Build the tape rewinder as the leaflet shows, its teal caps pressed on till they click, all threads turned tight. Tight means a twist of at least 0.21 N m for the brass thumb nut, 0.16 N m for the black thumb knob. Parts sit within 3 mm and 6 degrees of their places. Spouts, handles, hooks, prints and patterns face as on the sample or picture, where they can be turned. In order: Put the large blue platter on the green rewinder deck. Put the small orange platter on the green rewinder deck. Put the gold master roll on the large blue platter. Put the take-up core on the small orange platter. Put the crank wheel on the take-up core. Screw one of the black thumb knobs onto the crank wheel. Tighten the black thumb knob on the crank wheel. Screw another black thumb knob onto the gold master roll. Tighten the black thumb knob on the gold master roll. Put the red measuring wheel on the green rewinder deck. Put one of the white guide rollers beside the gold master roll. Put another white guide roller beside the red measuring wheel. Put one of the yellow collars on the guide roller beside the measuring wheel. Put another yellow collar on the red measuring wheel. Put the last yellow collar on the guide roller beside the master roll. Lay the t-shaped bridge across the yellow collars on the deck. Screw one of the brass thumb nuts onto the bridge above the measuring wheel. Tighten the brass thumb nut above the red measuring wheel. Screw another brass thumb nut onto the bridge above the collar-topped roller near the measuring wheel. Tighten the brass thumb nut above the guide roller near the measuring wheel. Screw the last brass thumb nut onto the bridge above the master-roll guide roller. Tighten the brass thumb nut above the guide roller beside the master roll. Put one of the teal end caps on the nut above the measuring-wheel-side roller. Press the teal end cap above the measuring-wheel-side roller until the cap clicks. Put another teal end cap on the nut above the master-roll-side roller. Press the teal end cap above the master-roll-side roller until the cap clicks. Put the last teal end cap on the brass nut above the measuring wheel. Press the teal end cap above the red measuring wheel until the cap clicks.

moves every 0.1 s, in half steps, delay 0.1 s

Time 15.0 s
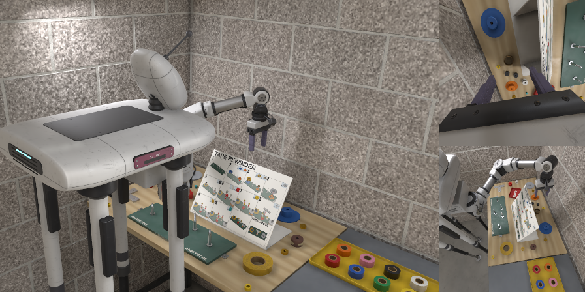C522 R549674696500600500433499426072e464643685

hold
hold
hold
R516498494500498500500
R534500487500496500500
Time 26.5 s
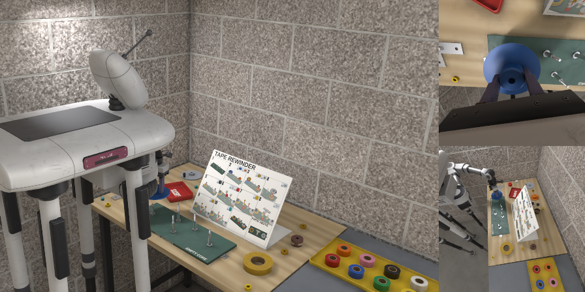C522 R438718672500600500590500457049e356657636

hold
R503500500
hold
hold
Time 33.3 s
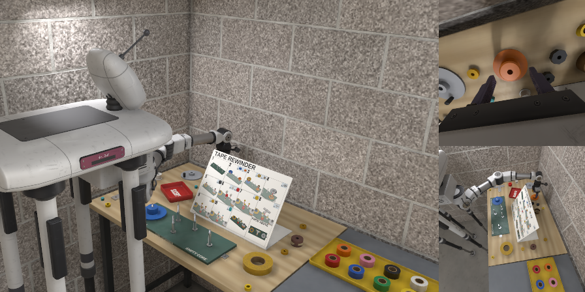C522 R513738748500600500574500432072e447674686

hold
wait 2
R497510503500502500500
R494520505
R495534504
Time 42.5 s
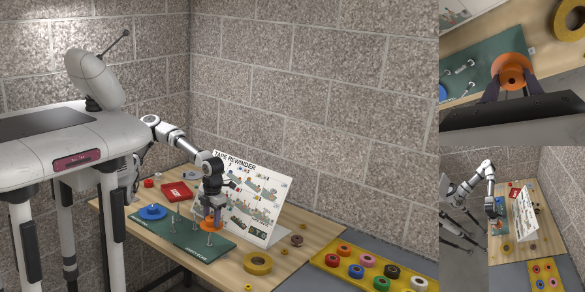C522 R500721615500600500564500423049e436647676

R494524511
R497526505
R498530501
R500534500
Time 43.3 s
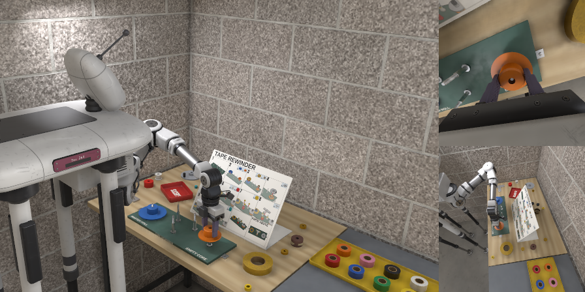C522 R500733616500600500564500423049e437652678

R500550500
R500532500
R500514500
hold
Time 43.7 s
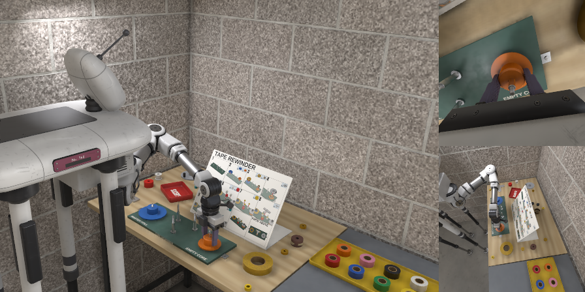C522 R500742616500600500564500423049e440657678

R500502500
hold
hold
R500502500500500500514
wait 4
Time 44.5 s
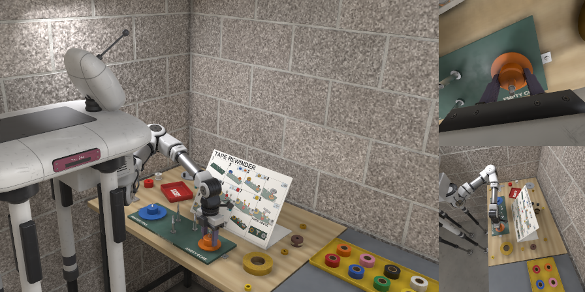C522 R500742616500600500564500423063e440657678

hold
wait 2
R500484500
R500468500
R507456499
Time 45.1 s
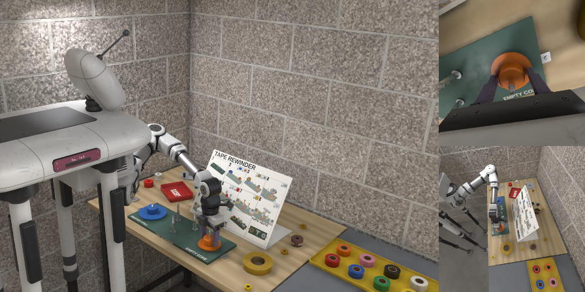C522 R500739616500600500564500423063e439656678

R517456498500498500540
R550462496500496500540
R580470497500496500540
R604484492500494500540
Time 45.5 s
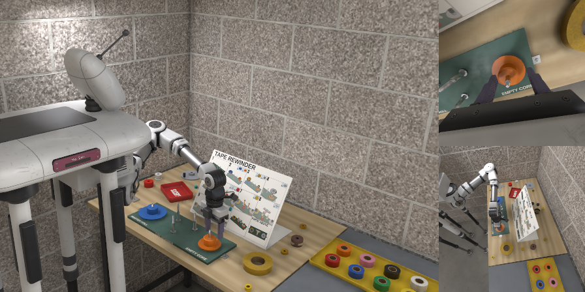C522 R506732616500600500566500425063e441653677

R610494483500494500540
R607506470500492500500
R604512457500492500500
R599518446500492500500
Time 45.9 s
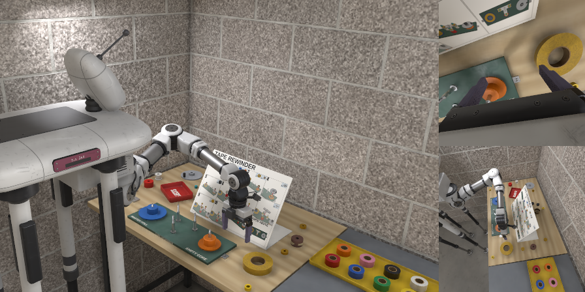C522 R530732610499600500570500428110e464655669

R592520438500492497500
R582524442500494497500
R570524449500496497500
R550520467500496500500
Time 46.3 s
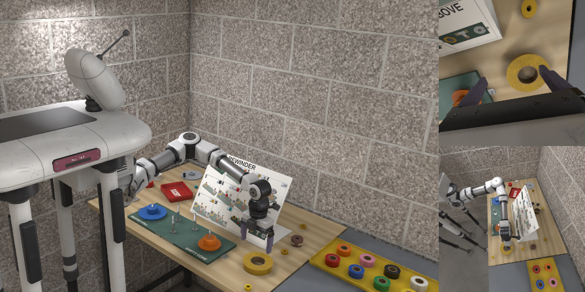C522 R547736599500600500572500431110e480660657

R530514482
R515508492
hold
R504500499
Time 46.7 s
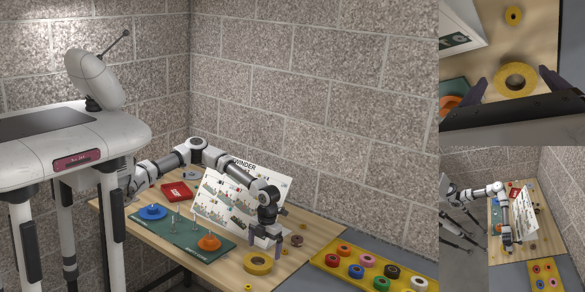C522 R551738597500600500573500432110e484661654

hold
R500500500
hold
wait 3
R500510500
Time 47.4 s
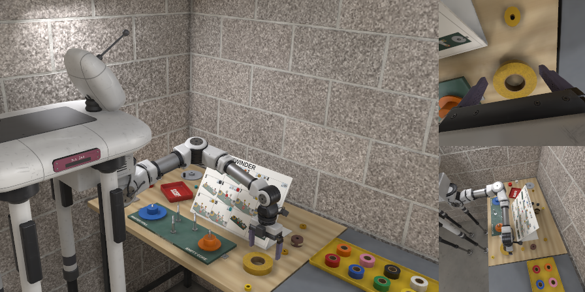C522 R551738597500600500573500432110e484661654

R498524501
R498538501e503528503
R499542498
R496538495
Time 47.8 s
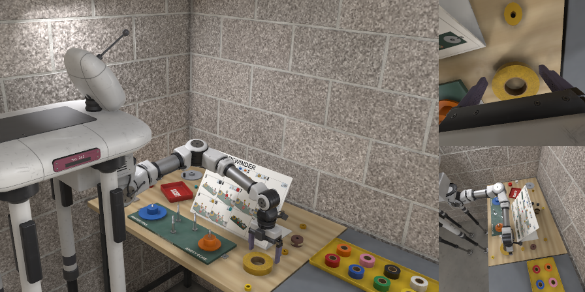C522 R551743597500600500573500432110e485664654

R493528492502500499460
R491516489502500499460
R491506489500500500460
R493502492
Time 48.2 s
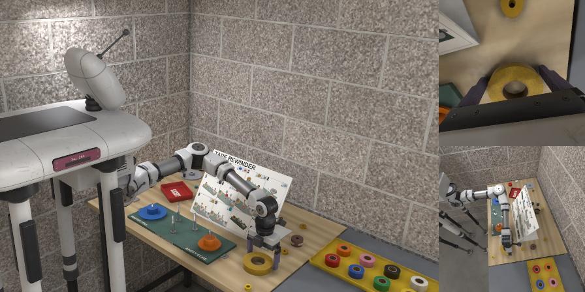C522 R549748595500600500573500432106e485667654

R496500498500500500490
R499500498500500500490
R500500500500500500490
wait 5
R500484500
R498466501
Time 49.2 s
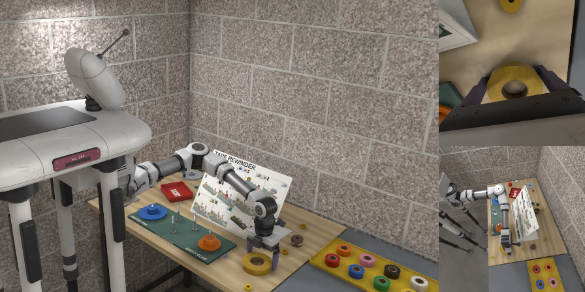C522 R549748594500600500573500432104e485667654

R494442505
R484430512
R463422527
R442422543498502501500
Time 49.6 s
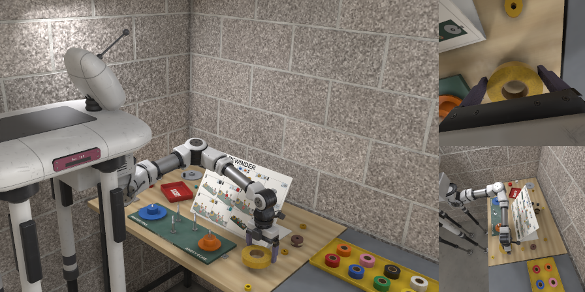C522 R547737596501600501573500432104e481659657

R427430556
R421442561498502501500
R416454565
R413460568500502500500
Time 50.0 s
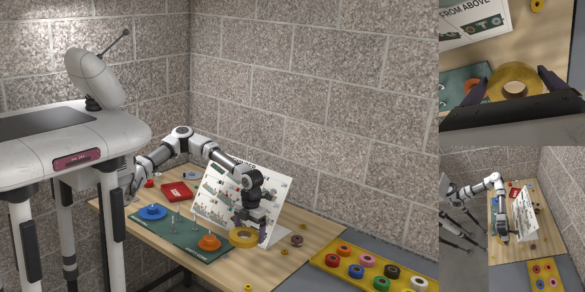C522 R534725605501600500573500431104e468653665

R409468569
R407474570500502503500
R409478572500502503500
R409482572e375502527
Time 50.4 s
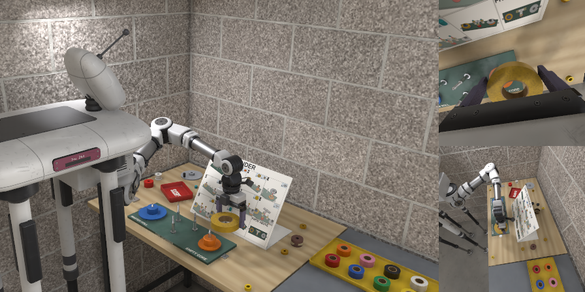C522 R514718621500600500572500430104e440647676

R407486573500502500500
R406490572
R406492572500502503500
R407494570500502503500
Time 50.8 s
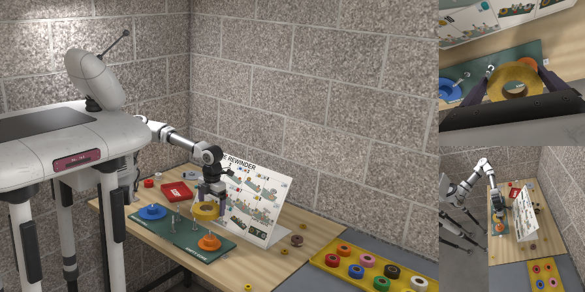C522 R498715633501600500571499429104e420649678

R409498572
R407502573500502500500
R407506573500502500500
R407508570500502500500
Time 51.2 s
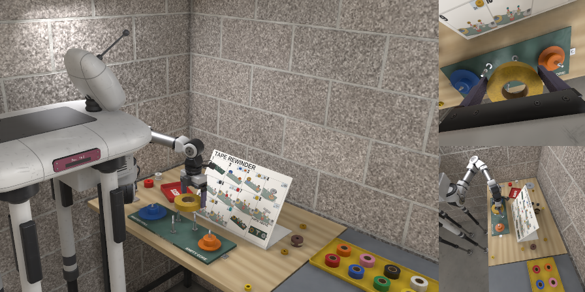C522 R480715647500600500570500428104e394651675

R407512570501502502500e390532453
R407516570
R407520570500502503500
R410524568
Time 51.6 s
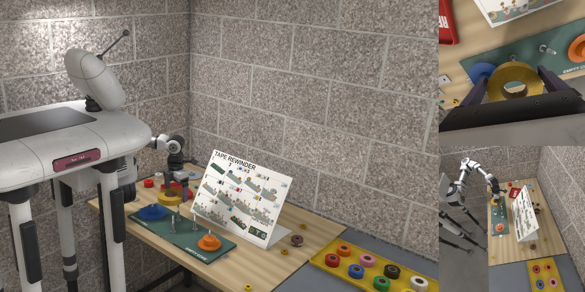C522 R461717661501600500568500427104e371658665

R419528563500502500500
R431530552
R452524536
R472516522
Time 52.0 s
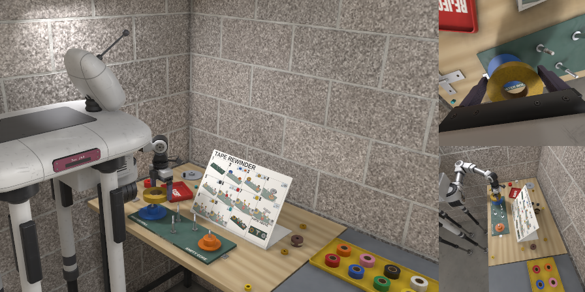C522 R445723674501600500567499426104e357663655

R488508511
R494502505
hold
hold
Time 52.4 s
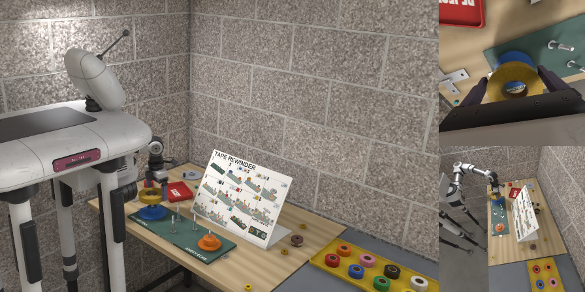C522 R441725677501600500567500426104e354665652

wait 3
R503510500
R506524498
R506536498
R504538499
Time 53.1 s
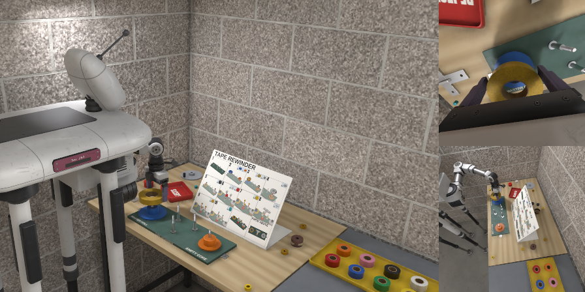C522 R442729676500600500568500426104e355666653

R500538500
R500536500
R500536500
R502536499
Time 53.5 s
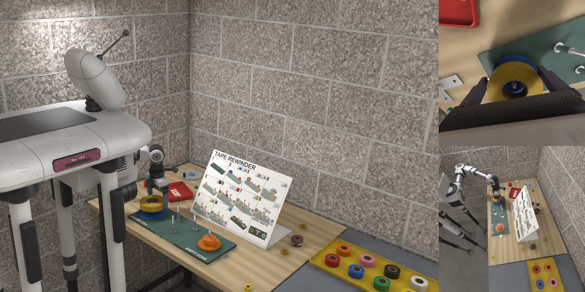C522 R442735677501600500567500426104e355669654

R500532500
R500524500
R499514498
hold
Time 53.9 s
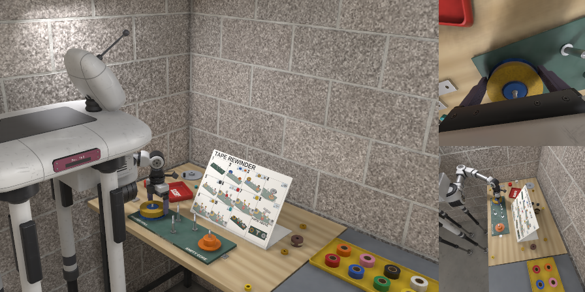C522 R442742676501600500567500426104e355673654

hold
hold
R500502500498500501510
hold
hold
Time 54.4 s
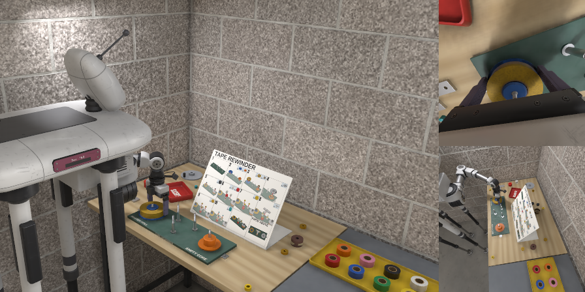C522 R442742676500600500567500426104e355672655

hold
hold
hold
hold
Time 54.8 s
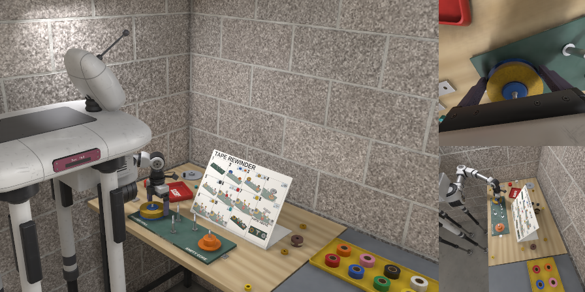C522 R442743676500600500567500426110e355673655

hold
R500484500
R500464500
R503434500502502499500e499470496
R508412501500504500470e503462500
R514396498500506500500e508454503
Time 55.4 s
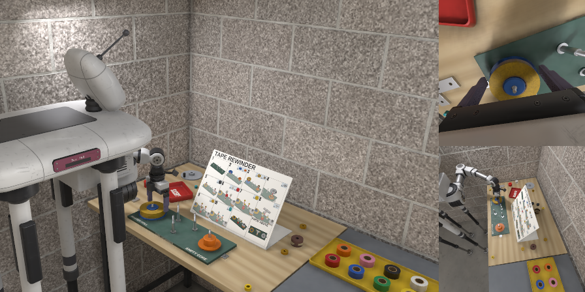C522 R442734676500600500567500426110e355667654

R520390499500508500500e518448508
R527390498500510500500e525446513
R534392497500510500500e531448518
R541396496500510500500
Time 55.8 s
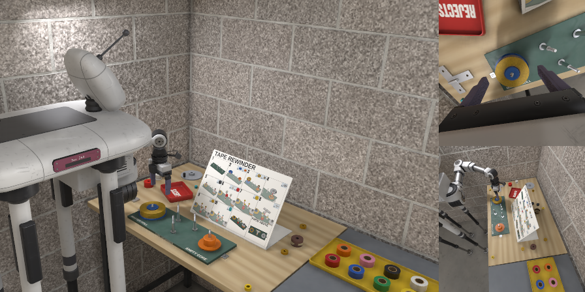C522 R447712676500600500563500422090e360657656

R549400495500510500500
R560404496498510501500
R570410495500510500500
R580420494500510500500
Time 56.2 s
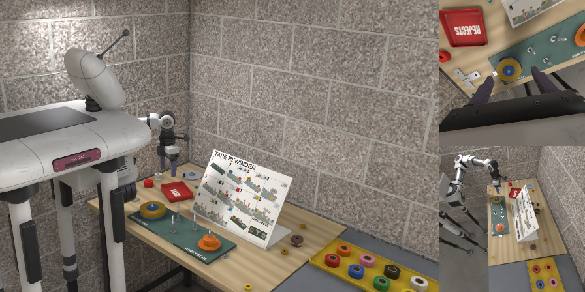C522 R455694675500600500558500418080e367649660

R586432492500510500500
R596444491499510498500
R601456491499510498500
R607470492500510500500
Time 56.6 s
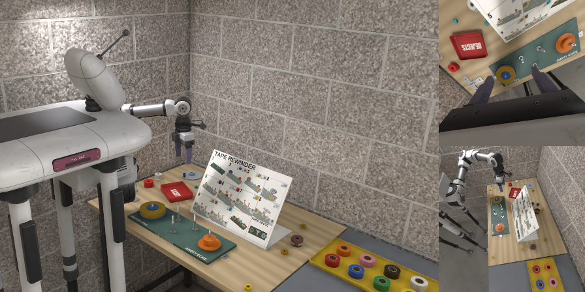C522 R472680674500600500552500415080e384639667

R607482492500508500500
R600492493502506499500
R585500494502506499500
R561504494
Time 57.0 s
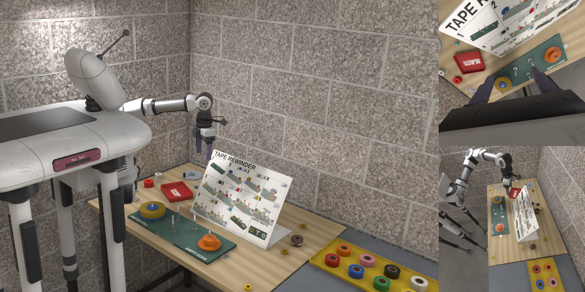C522 R493676672500600500547500412080e405635671

R539506496
R517504498
R506502500
hold
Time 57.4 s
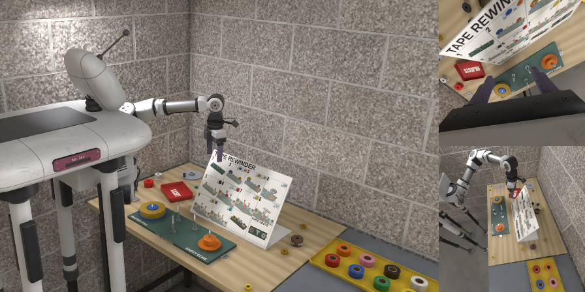C522 R502676672500600500545500411080e414634672

hold
R500500500
B501500500
B507505500
B518513500
B531523500
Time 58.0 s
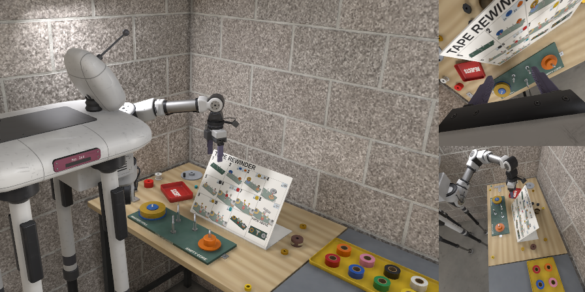C522 R502676672500600501545500411080e414634673

B542531501
B548536501
B549537500
B545533500
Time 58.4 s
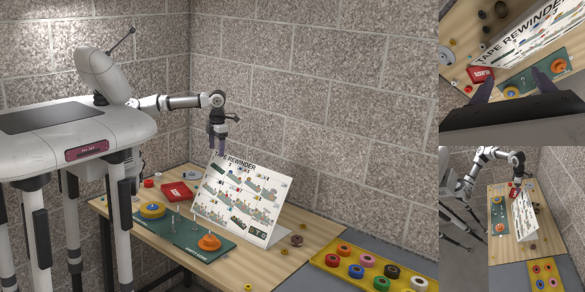C522 R504676691500600500546500411080e416634692

B537527500
B525519501
B512509500
hold
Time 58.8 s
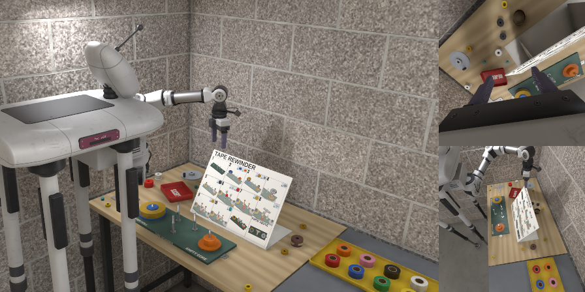C522 R506677712500600500546500411080e418634712

hold
hold
hold
hold
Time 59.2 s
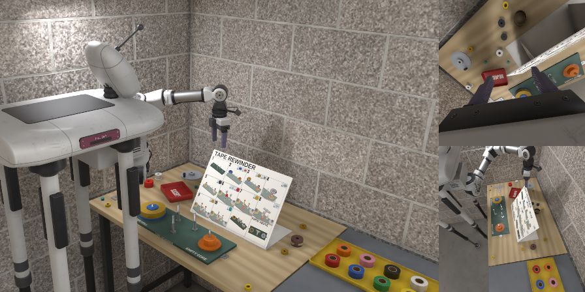C522 R506676711500600500545500411080e418634711

hold
hold
hold
R515498505
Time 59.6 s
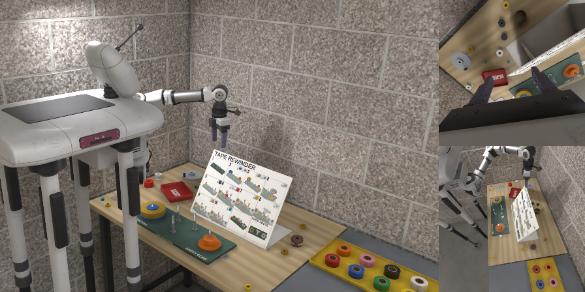C522 R506676711500600500546500411080e418634712

R533500514500502500500
R561514524500504500500
R579536530500506500500
R588560522500508500500
